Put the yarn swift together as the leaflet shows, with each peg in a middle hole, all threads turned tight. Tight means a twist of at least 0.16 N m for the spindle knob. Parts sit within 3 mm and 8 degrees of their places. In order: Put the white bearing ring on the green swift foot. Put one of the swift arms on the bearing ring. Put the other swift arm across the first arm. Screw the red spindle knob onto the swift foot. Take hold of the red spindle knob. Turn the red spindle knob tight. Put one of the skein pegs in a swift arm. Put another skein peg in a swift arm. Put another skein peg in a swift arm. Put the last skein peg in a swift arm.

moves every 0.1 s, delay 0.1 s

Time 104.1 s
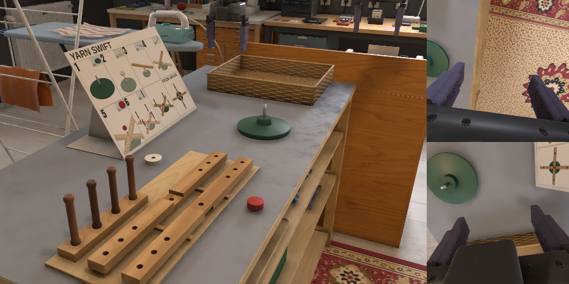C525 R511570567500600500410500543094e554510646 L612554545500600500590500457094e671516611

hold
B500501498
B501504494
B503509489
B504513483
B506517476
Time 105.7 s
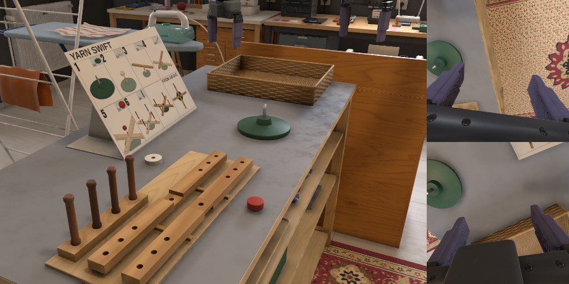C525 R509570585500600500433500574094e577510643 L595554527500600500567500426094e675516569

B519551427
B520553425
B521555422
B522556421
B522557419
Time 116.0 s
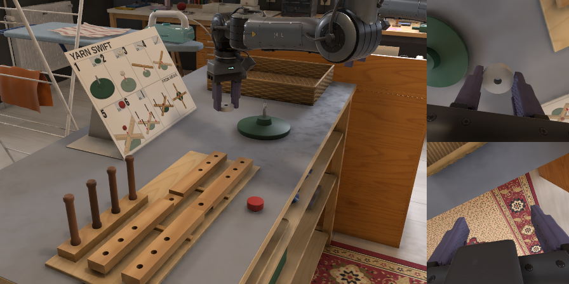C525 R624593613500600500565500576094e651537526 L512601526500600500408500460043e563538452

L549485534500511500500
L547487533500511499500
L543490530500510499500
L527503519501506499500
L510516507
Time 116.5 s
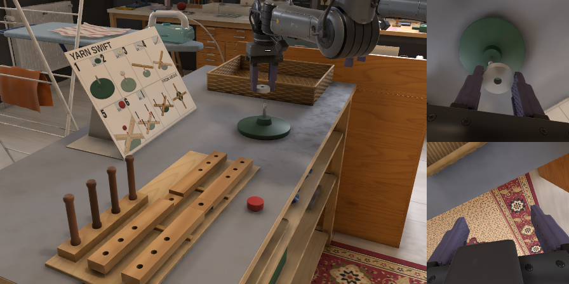C525 R624593613500600500565500576094e651537526 L538594544500600500402500480043e564537457

L502515501500501500500
L500509500
L499506500
L499505500
L500503500
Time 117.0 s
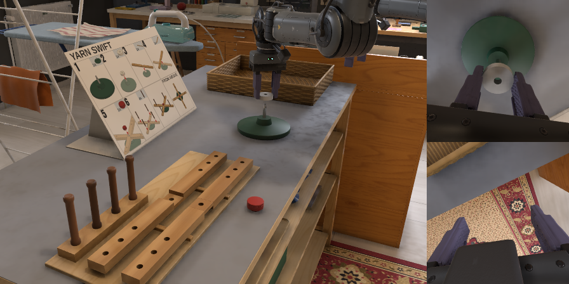C525 R624593613500600500565500576094e651537526 L539601544500600500402500481043e564537458

hold
hold
hold
L499505499
L499509499
L499509500
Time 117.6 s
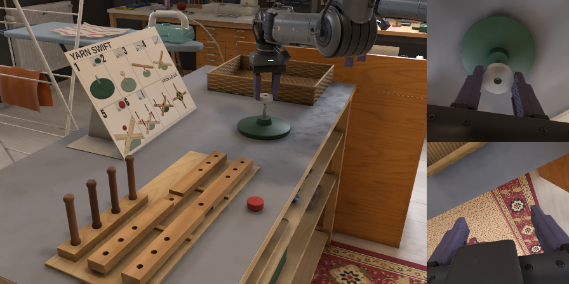C525 R624593613500600500565500576094e651537526 L539602544500600500402500481043e564537458

L500509501
L500509500
L500509500
L500510500
L501510500
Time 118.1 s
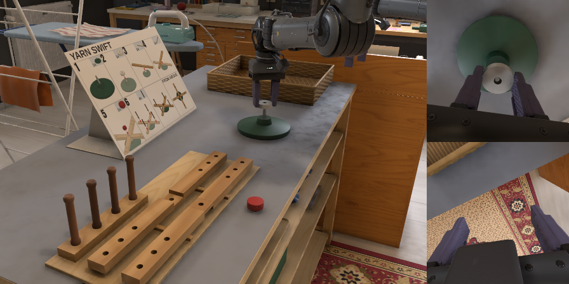C525 R624593613500600500565500576094e651537526 L538607544500600500402500481043e563537458

L501515500
L501521499
L499516500
L499511500
L500506500
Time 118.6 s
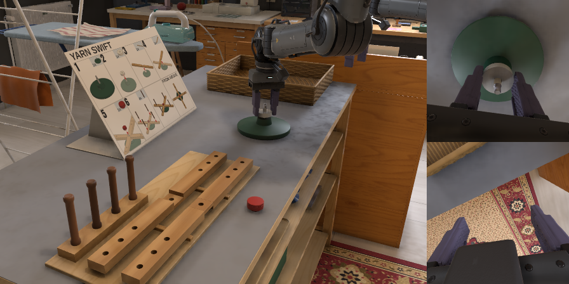C525 R624593613500600500565500576094e651537526 L539614544500600500402500481043e562537460

L500501500500500500490
L500500500500500500490
L500500500500500500490
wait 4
L500500500500500500520
hold
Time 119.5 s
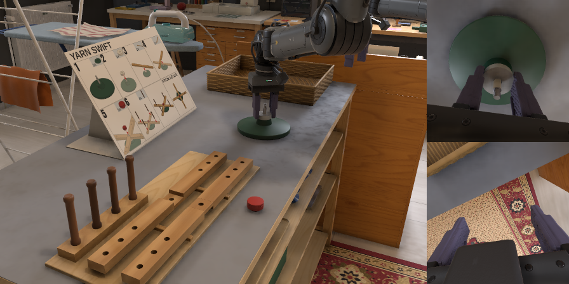C525 R624593613500600500565500576094e651537526 L539616544500600500402500481040e562537460

hold
hold
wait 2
L500488500
L500475500
L500468500500501500500
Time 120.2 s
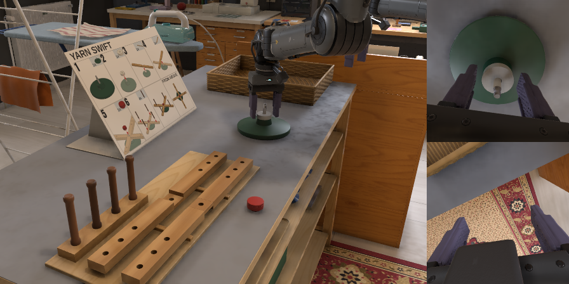C525 R624593613500600500565500576094e651537526 L539614544500600500402500481060e562537459

L498468496500503500494
L488477480500506500500
L478489462500509500500
L473498450500510500500
L471502448499510500500
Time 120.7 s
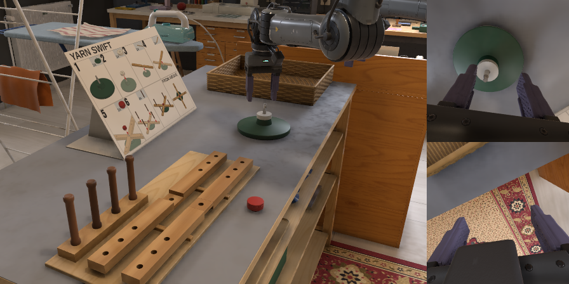C525 R624593613500600500565500576094e651537526 L534600535500600500401500490060e566538451

L471503448499510500500
L470504448500510500500
L471504448500509500500
L471503448500509500500
L470503448499510501500
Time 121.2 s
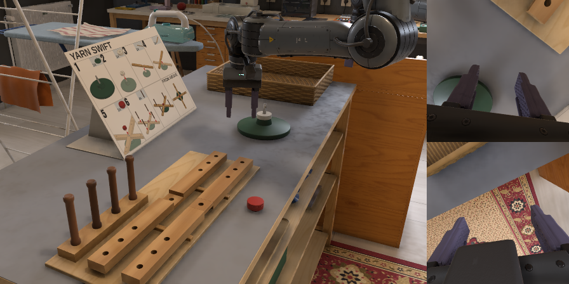C525 R624593613500600500565500576094e650537526 L516602503501600501401501511054e578537439

L470504448499509501500
L470504448500509500500
L471503448500510500500
L471503449499510500500
L470503448499509500500
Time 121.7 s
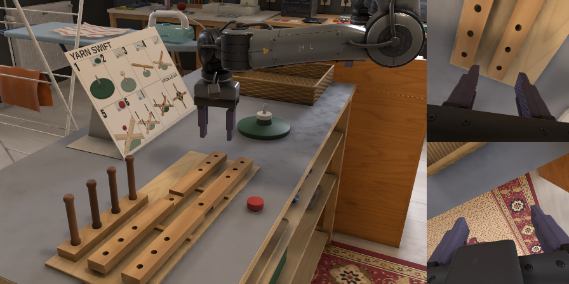C525 R624593613500600500565500576094e651537526 L501603477500600501404500528054e580537442

L470503448500509501500
L472504450500509501500
L477510458499507500500
L482517470499505500500
L490520484
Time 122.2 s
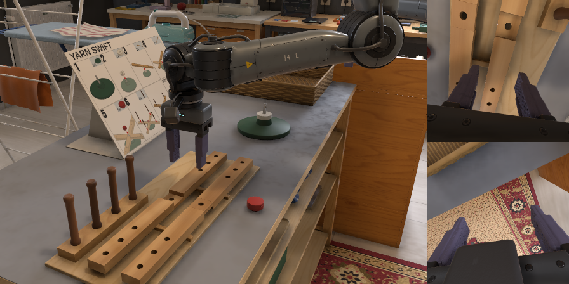C525 R624593613500600500565500576094e651537526 L486607450500600500410500544054e569538443

L498518495500501500500
L501511501
hold
hold
hold
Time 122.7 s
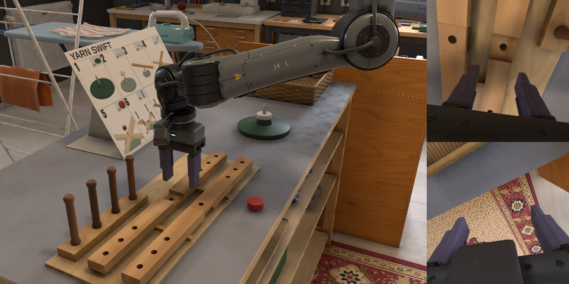C525 R624593613500600500565500576094e651537526 L483614446500600500411500546054e565537435

L500508500
L500516500
L500517500
L499514500
L499508500
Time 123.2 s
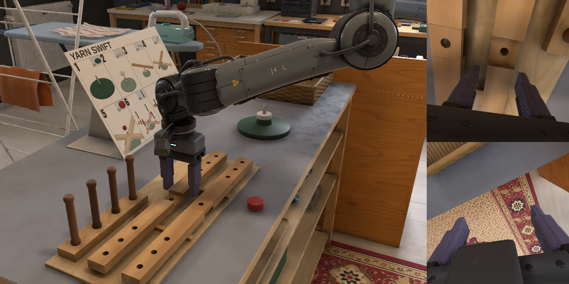C525 R624593613500600500565500576094e651537526 L483621446501600500411500546054e563536431

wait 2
L500500500500500500460
L500500500500500500460
L500500500500500500460
hold
L500500500500500500461
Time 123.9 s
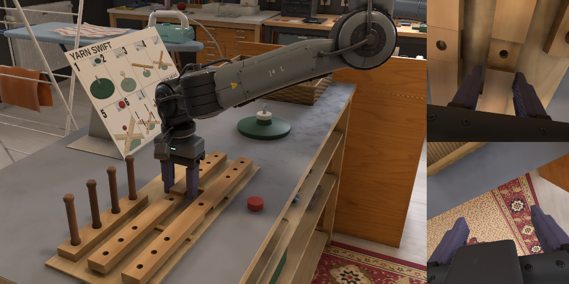C525 R624593613500600500565500576094e651537526 L483622446500600500411500546039e563536431

hold
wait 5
L500487501
L501475503
L507471512500502500500
L514472524500503500500
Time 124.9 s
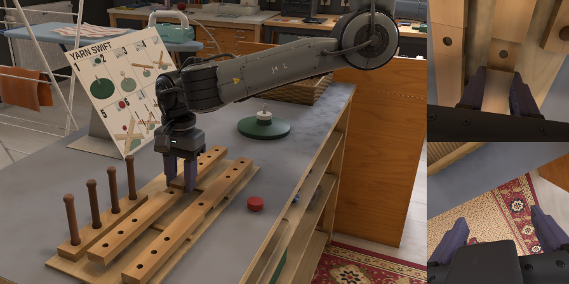C525 R624593613500600500565500576094e651537526 L484616446500600500411500546035e565537433

L522480537499504500500
L527489546499504500500
L529493550500504500500
L529492550501504500500
L529492550501504500500
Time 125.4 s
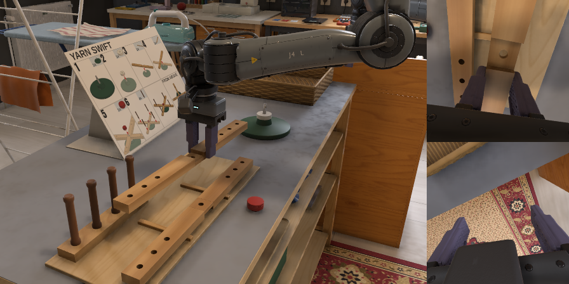C525 R624593613500600500565500576094e651537526 L496606467500600499415500552035e575537440

L530492550500504500500
L530492550500504499500
L529492551501504499500
L529492551501504500500
L529492550500504500500
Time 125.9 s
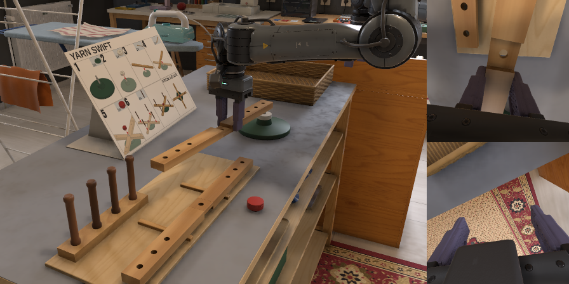C525 R624593613500600500565500576094e651537526 L513602495500600500419500558035e578537440

L529492549500504500500
L529491551500504500500
L530492550500504500500
L529492550501504500500
L529492550500504499500
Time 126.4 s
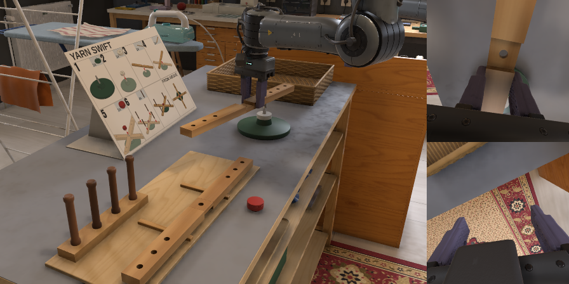C525 R624593613500600500565500576094e651537526 L529598523500600500423500564035e570538446

L529492549500504499500
L527495546501503500500
L523500538500503500500
L513508522500502500500
L504513508
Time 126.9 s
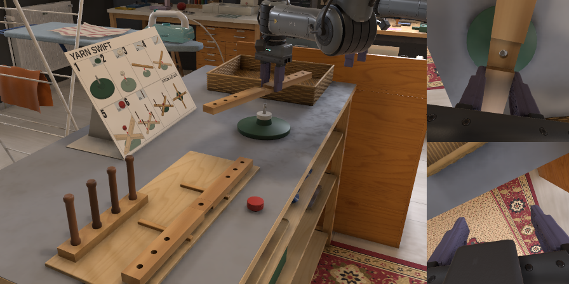C525 R624593613500600500565500576094e651537526 L544595549500600499427500569035e564537463

L500513499
L500508499
L500505501
L500504500
hold
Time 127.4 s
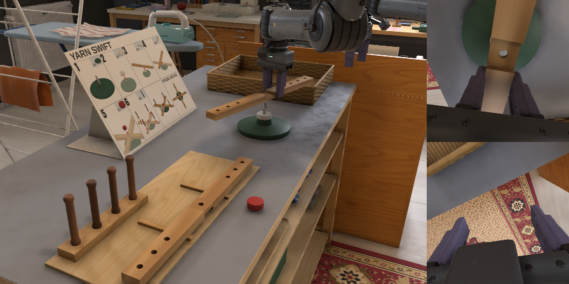C525 R624593613500600500565500576094e651537526 L545601551500600500428500569035e561536464

hold
L499500500
hold
L500500500
L500504500
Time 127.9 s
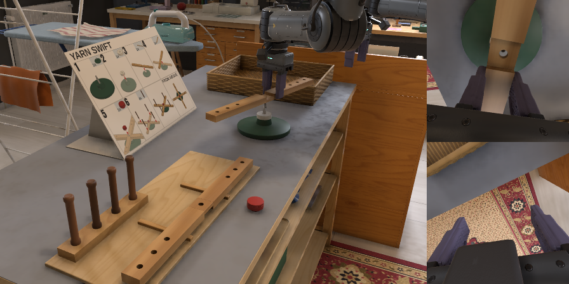C525 R624593613500600500565500576094e651537526 L545602551500600500428500569035e561536464

L499508500
L498508500
L499508500
L500508500
L500508500
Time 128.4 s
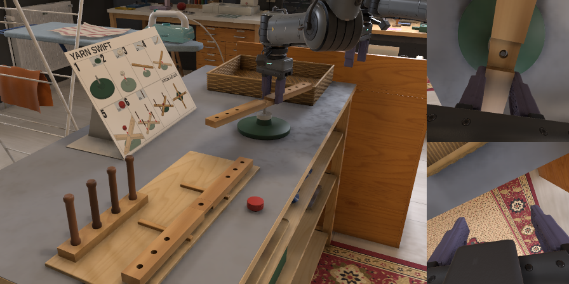C525 R624593613500600500565500576094e651537526 L545606551500600500428500569035e559536465

L500509501
L500510500
L500511500
L500510500
L499506500
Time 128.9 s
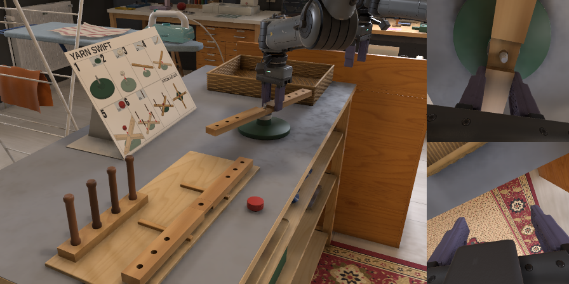C525 R624593613500600500565500576094e651537526 L545613551500600500428500569035e557535466

hold
hold
L500502499500500500519
hold
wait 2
L499500500
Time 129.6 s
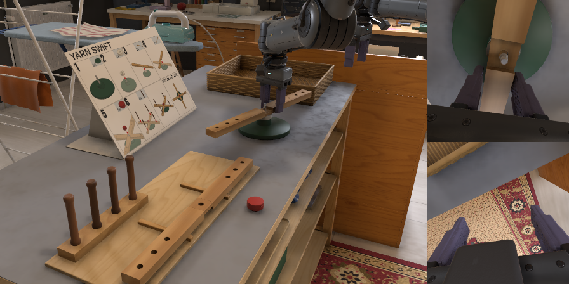C525 R624593613500600500565500576094e651537526 L545613551500600500428500569054e556535466

hold
hold
hold
L501488500
L500475498
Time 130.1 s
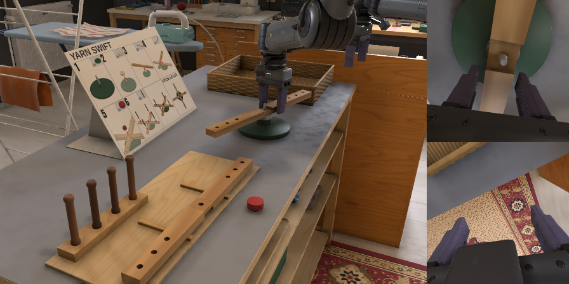C525 R624593613500600500565500576094e651537526 L545611551500600500428500569054e557536465

L496473488500498500500
L490477474500497500500
L483488458500496500500
L478498447499496500500
L477503443499496500500
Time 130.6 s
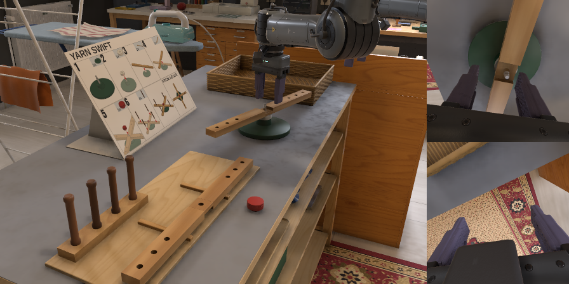C525 R624593613500600500565500576094e651537526 L539601537500600501424500565054e564538455

L477503444500496500500
L477503444500496500500
L477503444499496500500
L477503444499497500500
L477503445500497500500
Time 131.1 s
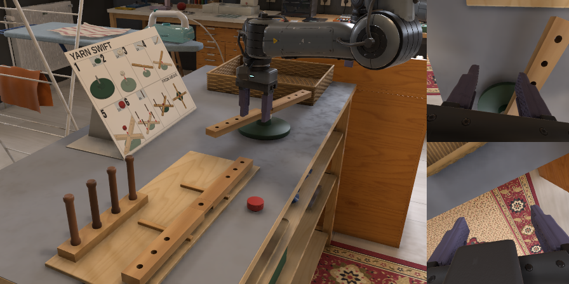C525 R624593613500600500565500576094e650537526 L527603506501600500420500560054e575537436

L478503445500496501500
L478502445499496501500
L477502444499496500500
L477502445500496500500
L477502445500496500500
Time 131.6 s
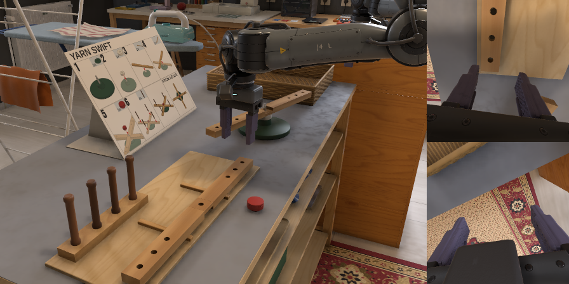C525 R624593613500600500565500576094e651537526 L514604474500600500416500554054e587534434

L477502444499496500500e500503518
L477502445499496500500
L478504447499496500500
L481510456499497500500
L485516467500498501500
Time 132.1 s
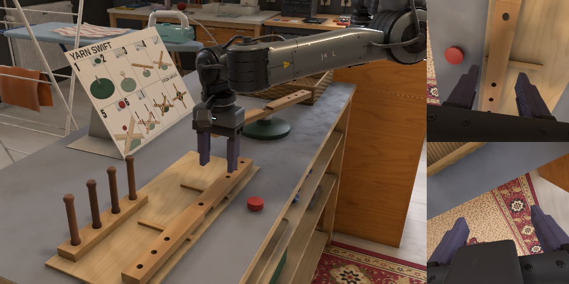C525 R624593613500600500565500576094e651537526 L502606444501600500412500547054e585536443

L492518483
L498518495499499500500
L500511500
L500503500
hold
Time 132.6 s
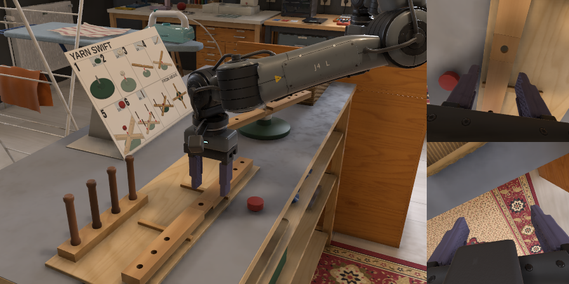C525 R624593613500600500565500576094e651537526 L499614437500600500411501546054e580536432

hold
L499508501
L498516501
L499517500
L500514500
L500508500
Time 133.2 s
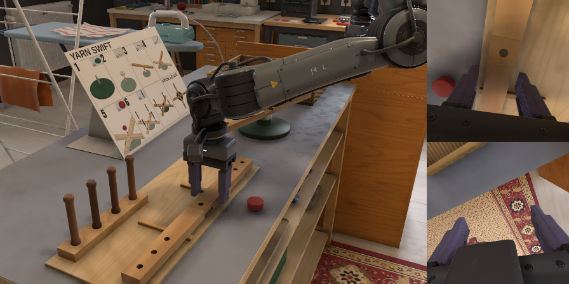C525 R624593613500600500565500576094e651537526 L499620438500600500411501546054e578535428

L500502500
hold
hold
L500500500500501500460
L500500500500501500460
L500500500500500500460
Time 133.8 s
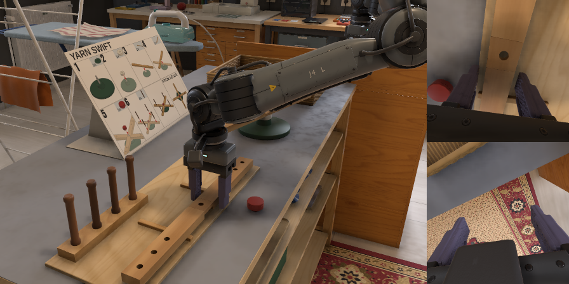C525 R624593613500600500565500576094e651537526 L499622438500600500411500546054e578535426

hold
L500500500500500500460
L500500500500500500461
hold
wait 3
L500488500500499500500
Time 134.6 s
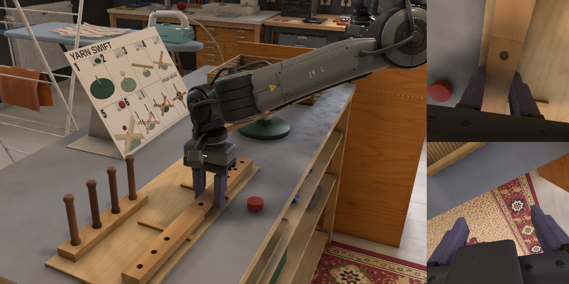C525 R624593613500600500565500576094e651537526 L499622438500600500411500546035e578535426

L500474501500497500500
L501463507500492500500
L504459515500486500500
L510472532500484500500
L514487548500483499500
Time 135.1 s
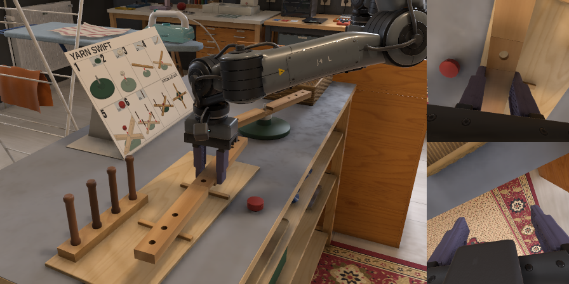C525 R624593613500600500565500576094e651537526 L500607441500600500406499535035e582537442

L516494555500483499500
L516495556500484500500
L517495556500484500500
L517495556500484500500
L516495557501484500500
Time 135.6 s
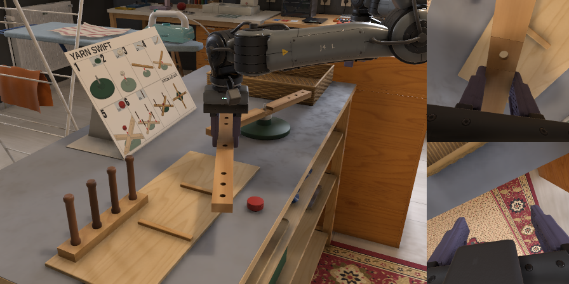C525 R624593613500600500565500576094e651537526 L508602470500600499400500502035e589535440

L516495556501485500500
L516495557501484500500
L516495557500484500500
L516495556500485500500
L516494556500484500500
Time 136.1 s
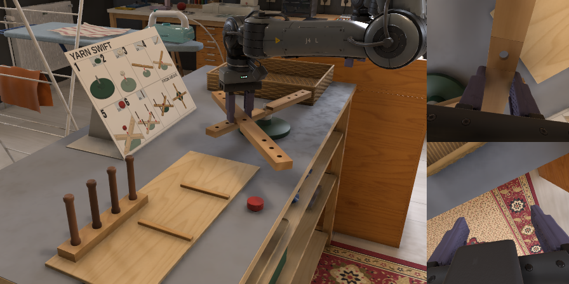C525 R624593613500600500565500576094e651537526 L519599505500600500406500467035e576537439

L516494556500484500500
L516495556501484500500
L516495556501484500500
L516495556500485500500
L515498551500486500500
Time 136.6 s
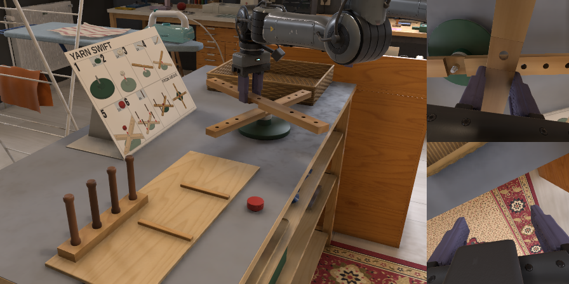C525 R624593613500600500565500576094e651537526 L527597533500600500419500441035e566538451

L513502543501488500500
L508509524501493500500
L502514507
L500513499
L500508499
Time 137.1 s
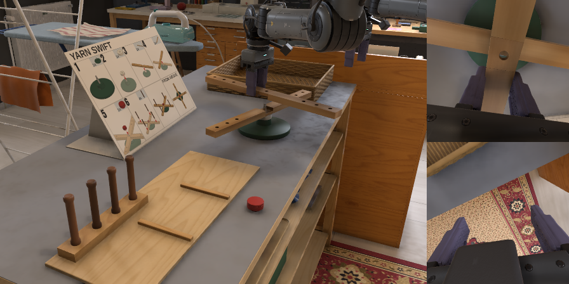C525 R624593613500600500565500576094e651537526 L532601551499600500431500427035e561536465

L500505501
L500504500
hold
hold
hold
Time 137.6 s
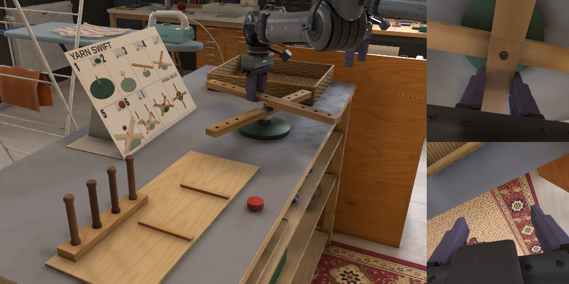C525 R624593613500600500565500576094e651537526 L532604551500600500431500428035e561536466

L499503500
L498505500
L498506501
L499506501
L499506500
